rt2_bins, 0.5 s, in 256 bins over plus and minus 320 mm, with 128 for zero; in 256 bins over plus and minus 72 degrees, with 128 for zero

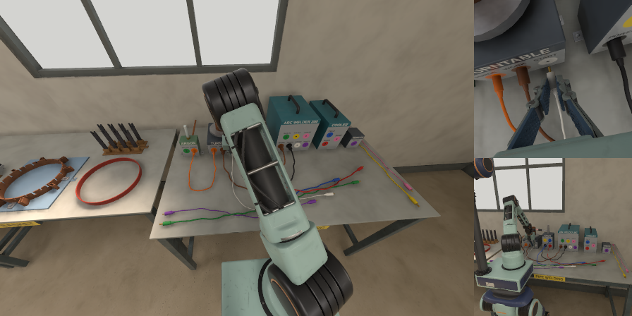R 660 110 840, 42 0 -91, -1 -100 0, 14. Base. Head -4 46. Camera 0 130 1481, 69 -5 -72, -7 -100 0

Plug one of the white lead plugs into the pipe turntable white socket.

0 134 128 128 128 128 128 255 128 128 128 128 128
